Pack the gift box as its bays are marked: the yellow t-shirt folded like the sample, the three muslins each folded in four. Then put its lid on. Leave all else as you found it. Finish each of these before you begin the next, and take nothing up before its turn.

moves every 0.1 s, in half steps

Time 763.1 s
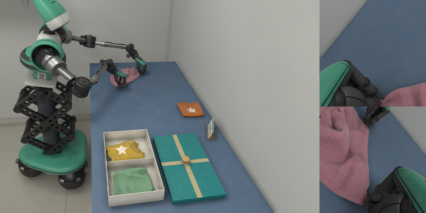C531 R437736707499600501575500566000t512545622i521545624m503552628r487547622l473549609e397692608 L473740773499600500402499519000t513457624i521450625m503454625r488453622l472451609e368691796

Lt508460476
hold
Lt508466479
L499508502
hold
Lt507470481
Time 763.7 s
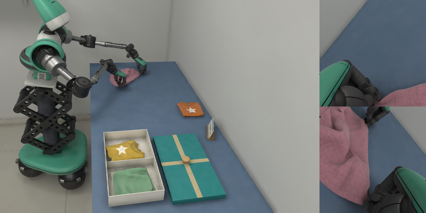C531 R437736707499600501575500566000t512545622i521545624m503552628r487547622l473549609e397692608 L473741773499600500402499519000t513448621i521453625m502453626r488453622l472451609e368691795

hold
hold
L497508501
hold
hold
L499510502
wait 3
L498492499500500500500
L494482499
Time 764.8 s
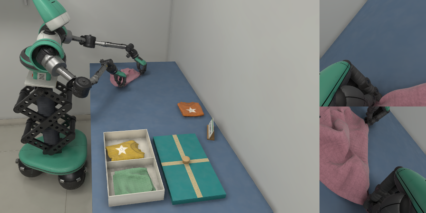C531 R437736707499600501575500566000t512545622i521545624m503552628r487547622l473549609e397692608 L473740773499600500402499519000t513447621i521453624m502452626r488453622l472451609e368691796

L494472499499500497500
L495468497
L496464495
L496468495
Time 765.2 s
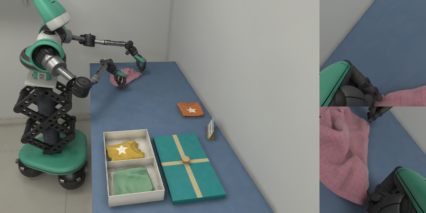C531 R437736707499600501575500566000t512545622i521545624m503552628r487547622l473549609e397692608 L472733772500600500402500519000t513447621i521453624m502452626r488453622l472451609e366689798

L496480498
hold
Lt502510503i500496501m502497499r500496500l500496500
Lt501510503i501496501
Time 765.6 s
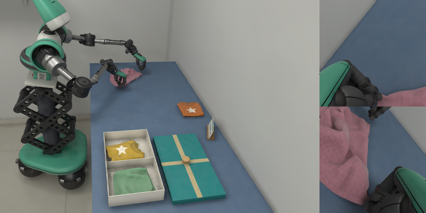C531 R437736707499600500575500566000t512545622i521545624m503552628r487547622l473549609e397692608 L471732772500600500402500519000t513449621i522451625m503450626r488451622l472449609e366688798

Li501497501m501498499
Lt500499498i501503499m500502498
Lt499504500i501500500m500501499
Lt499505501m500501500
Lt498506501i501498501m500499500r500499500
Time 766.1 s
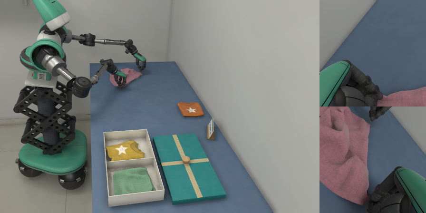C531 R437736707499600500575500566000t512545622i521545624m503552628r487547622l473549609e397692608 L471732772500600500402500519000t514449620i523452625m503450625r488449622l472447609e366688798

L500496500t498515502i502491502m499492501r499492501l499492501
Lt497529503i502477504m499479502r499479501l499482501
L500494500499500497500t497537503i502472503m500473502r500475500l499478501
L500494500t500526501i500479501m501484500r501483499l501479499
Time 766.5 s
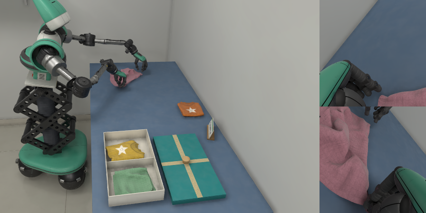C531 R437736707499600501575500566000t512545622i521545624m503552628r487547622l473549609e397692608 L472731772501600500402501519034t511479623i525432629m502428627r487427623l471428611e366688798

L500494500500500500500i499483500m501488499r501490499
L500494500t502504501i498493498m501494499r500495499
L500494500i498495498
Li498499498
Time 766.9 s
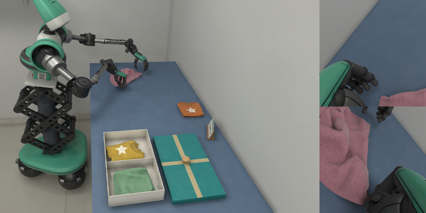C531 R437736707499600501575500566000t512545622i521545624m503552628r487547622l473549609e397692608 L472730772500600500402501519051t513487624i523421627m504420626r487421621l472418609e366688798

L500494500t501499500
L498494499i499500499
L498494499t501499500
L499496502
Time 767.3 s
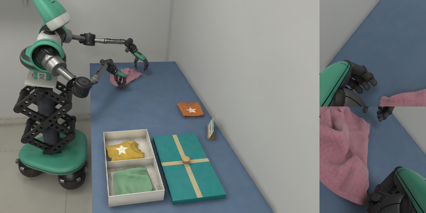C531 R437736707499600501575500566000t512545622i521545624m503552628r487547622l473549609e397692608 L471729772501600500402501519050t514486623i522421626m504420626r487420621l472418609e366688799

L499494502t501500501i499500499
L500494500t501500501
L500494500
L500494500
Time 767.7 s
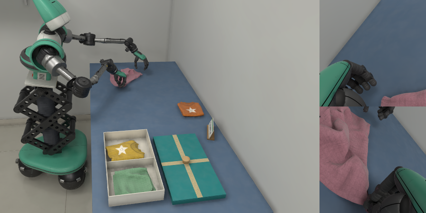C531 R437736707499600501575500566000t512545622i521545624m503552628r487547622l473549609e397692608 L472728772501600500402501519050t515486624i521421625m504420626r487420621l472418609e366687799

hold
hold
hold
L502516501500498500500
L505532503501498503500
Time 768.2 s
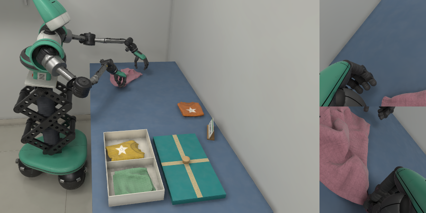C531 R437736707499600501575500566000t512545622i521545624m503552628r487547622l473549609e397692608 L472728772501600500402501519050t515486624i521421625m504420626r487420621l472418609e366687799

L507542504501496503500
L509538505501496503500
L508540506
L506538506501498503500
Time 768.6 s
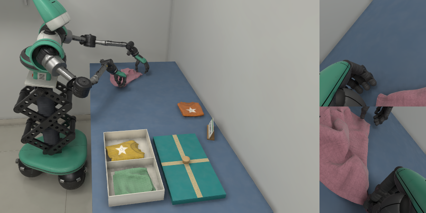C531 R437736707499600500575500566000t512545622i521545624m503552628r487547622l473549609e397692608 L473736773498600500401498516050t515486624i521421625m504420626r487420621l472418609e368690796

L505524503
L502508501
hold
hold
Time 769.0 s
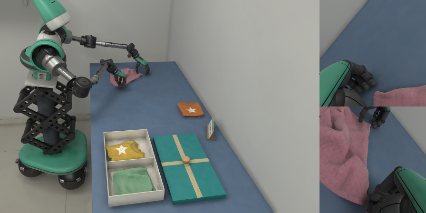C531 R437736707499600501575500566000t512545622i521545624m503552628r487547622l473549609e397692608 L474740774498600500401497516050t515486624i521421625m504420626r487420621l472418609e369691794

hold
L500502500
L500504500
L500506500
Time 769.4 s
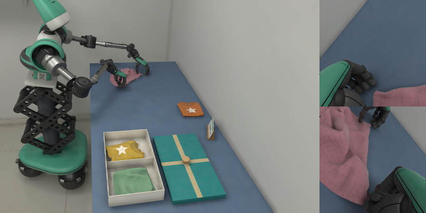C531 R437736707499600501575500566000t512545622i521545624m503552628r487547622l473549609e397692608 L474740774498600500401498516050t515486624i521421625m504420626r487420621l472418609e369691794

L498508499m500500499
L498508499
L498508499m501500500
hold
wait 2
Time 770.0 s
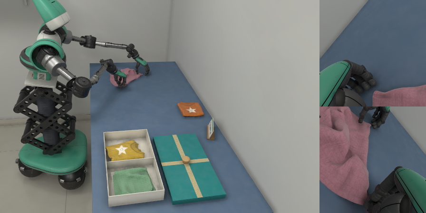C531 R437736707499600501575500566000t512545622i521545624m503552628r487547622l473549609e397692608 L474741774499600500401499516050t515486624i521421625m504421625r487420621l472418609e368691794

hold
L498508499
L497510501500500500500i501500501m500500501
hold
L497508501500500500500
hold
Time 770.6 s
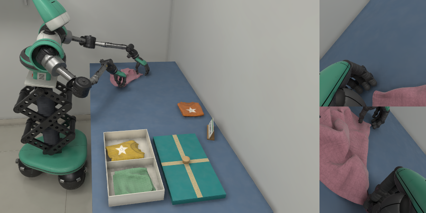C531 R437736707499600501575500566000t512545622i521545624m503552628r487547622l473549609e397692608 L474741774500600500401500516050t515486624i521421626m504421625r487420621l472418609e368692795

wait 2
Li500499500
L498510499500500500500m499499500
hold
Lt501499500
L499510502
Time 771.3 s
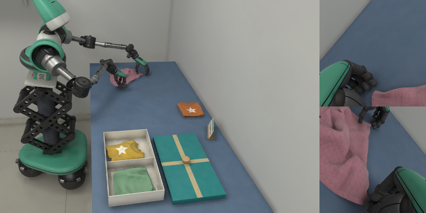C531 R437736707499600501575500566000t512545622i521545624m503552628r487547622l473549609e397692608 L474741773501600500401501516050t514486624i521421626m504421625r487420621l472418609e367692795

hold
Lt502499500i500500499
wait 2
Lt502499500m501500500
L499510502501500503500
Li500500501
Lt502499500
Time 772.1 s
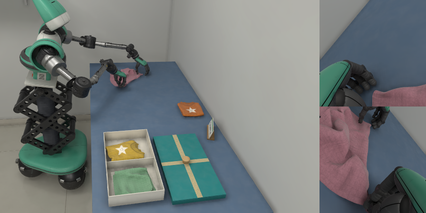C531 R437736707499600501575500566000t512545622i521545624m503552628r487547622l473549609e397692608 L474741774500600500401500516050t515486624i521421625m504421625r487420621l472418609e368691795

hold
hold
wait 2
L497510501500500500500
hold
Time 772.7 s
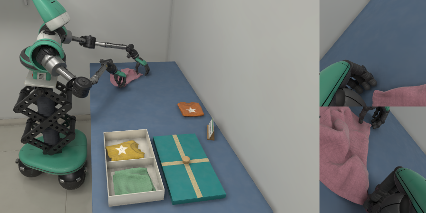C531 R437736707499600501575500566000t512545622i521545624m503552628r487547622l473549609e397692608 L474741774501600500401501516049t516485624i521421626m505420625r487420621l472418609e368692795

Lt500500501i500499500
hold
hold
Lt500501500
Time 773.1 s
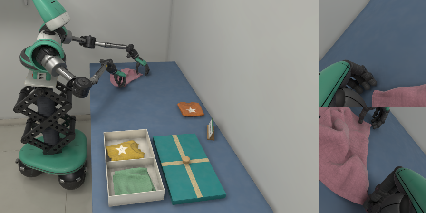C531 R437736707499600501575500566000t512545622i521545624m503552628r487547622l473549609e397692608 L474741773500600500401500516049t515485625i521420626m505420625r487420621l472418609e368692795

hold
hold
Li500501500
Lt500501500
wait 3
L499510502501500503500t500501500
L499512502
Lm499500500
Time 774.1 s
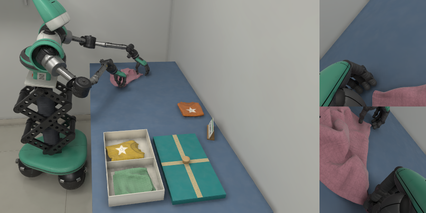C531 R437736707499600501575500566000t512545622i521545624m503552628r487547622l473549609e397692608 L474741773500600500401500516050t515486624i521421625m505421625r487420621l472418609e368691795

hold
hold
Lt500495500i500505500m500505500r500505500l500504500
hold
Lm500505500r500505500l500504500
